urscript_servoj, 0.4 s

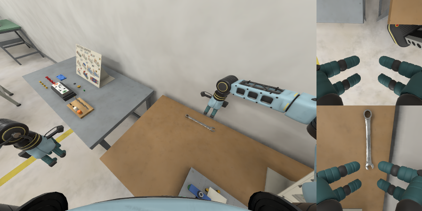R joints 89 55 -105 87 89 -73 68, 517 -315 144, 2 -1 -100, 81 -59 2, 27, tips 19 -22 109, 19 21 109, -19 22 109, -19 -22 109. L joints 81 115 -100 129 -99 74 -110, 273 450 162, 0 1 -100, -58 -82 -1, 29, tips 19 23 109, 19 -23 109, -19 -23 109, -19 23 109. Torso joints 823. Base. Head 0 50. Camera 130 1 669, 65 0 -76, 0 -100 0
servoj([1.5463, 0.9615, -1.8324, 1.5173, 1.5566, -1.2767, 1.1931]) # right
rq_move(193) # right
set_thumb([0.019, -0.022, 0.109]) # right
set_index([0.019, 0.021, 0.109]) # right
set_middle([-0.019, 0.022, 0.109]) # right
set_ring([-0.019, -0.022, 0.109]) # right
servoj([1.4174, 1.9994, -1.7379, 2.2487, -1.7240, 1.2896, -1.9186]) # left
rq_move(189) # left
set_thumb([0.019, 0.023, 0.109]) # left
set_index([0.019, -0.023, 0.109]) # left
set_middle([-0.019, -0.023, 0.109]) # left
set_ring([-0.019, 0.023, 0.109]) # left
set_torso([0.823])
set_base([0.000, 0.000, 0.0000])
set_head([-0.0015, 0.8681])

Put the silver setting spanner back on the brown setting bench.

servoj([1.5560, 0.9633, -1.8250, 1.5190, 1.5642, -1.2988, 1.1907]) # right
set_index([0.019, 0.022, 0.109]) # right
rq_move(188) # left
set_ring([-0.019, 0.024, 0.108]) # left
set_base([0.000, 0.000, 0.0001])
